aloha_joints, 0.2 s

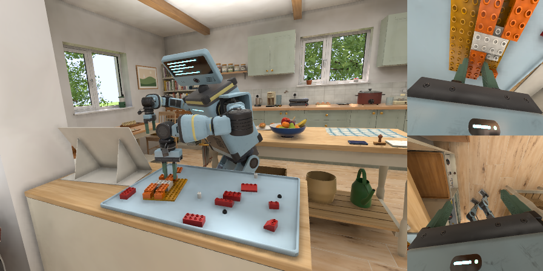R joints 136 69 -100 124 -81 93 -91, 408 -321 144, -1 0 -100, -57 -82 1, 110. L joints 112 66 -90 107 -94 86 -85, 479 362 46, 0 0 -100, 80 -60 0, 31. Torso joints 395. Base. Camera 712 1222 407, -42 -88 -21, -90 44 -5
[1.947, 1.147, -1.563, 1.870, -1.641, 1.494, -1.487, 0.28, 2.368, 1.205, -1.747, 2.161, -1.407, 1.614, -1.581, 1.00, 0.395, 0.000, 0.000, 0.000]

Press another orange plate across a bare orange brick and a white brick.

[1.927, 1.143, -1.570, 1.862, -1.655, 1.473, -1.489, 0.00, 2.367, 1.201, -1.748, 2.157, -1.407, 1.614, -1.581, 1.00, 0.395, 0.000, 0.000, 0.000]
